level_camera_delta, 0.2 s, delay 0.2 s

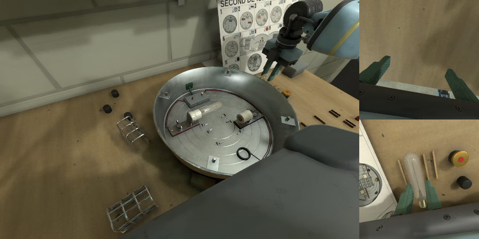R 354 356 503, 0 100 0, 43 0 -90, 24. L -465 264 -59, 1 100 0, 90 -1 43, 110. Base. Head -26 52. Camera 411, 0 79 62, 100 0 0

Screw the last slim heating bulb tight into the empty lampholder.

R502497496501500500495 L502498495501500500500 B419501502 E500500
